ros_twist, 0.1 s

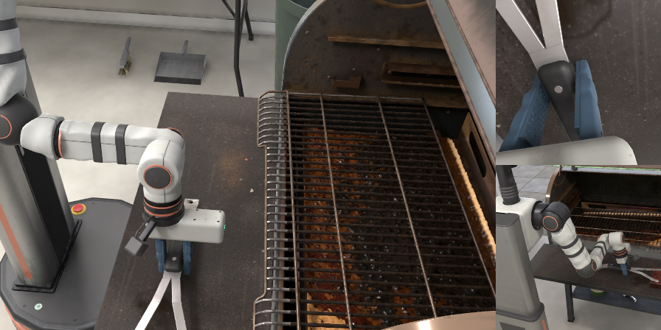R 352 -370 36, 0 -19 -98, -100 1 0, 32. Camera 506 -912 805, -2 73 -69, 100 7 4

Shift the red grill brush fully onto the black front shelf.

twist: {linear: {x: 0.008, y: -0.004, z: -0.004}, angular: {x: 0.14, y: 0.02, z: 0.00}}
gripper: {position: 0.073}
